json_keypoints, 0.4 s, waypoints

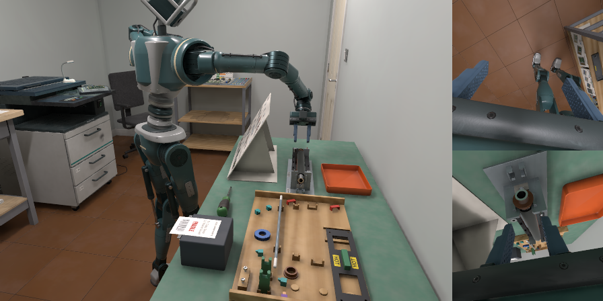R 383 -506 108, -49 -41 -77, 63 -78 1, 41. L 367 328 268, 0 0 -100, 0 -100 0, 110. Base. Camera -648 -1293 532, 58 73 -35, 78 -62 -1
{"right": {"points": [442.3, -456.8, 199.7, 363.9, -482.2, 107.2, 402.2, -529.7, 108.0]}, "left": {"points": [366.9, 327.8, 388.3, 367.2, 262.6, 268.5, 367.1, 392.6, 268.2]}, "base": [0.0, 0.0, 0.000]}

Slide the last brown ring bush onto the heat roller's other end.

{"right": {"points": [436.6, -462.1, 208.4, 357.9, -487.5, 116.3, 396.1, -535.0, 116.9]}, "left": {"points": [366.8, 327.6, 388.5, 367.2, 262.4, 268.6, 367.1, 392.4, 268.3]}, "base": [-0.1, -0.1, 0.000]}
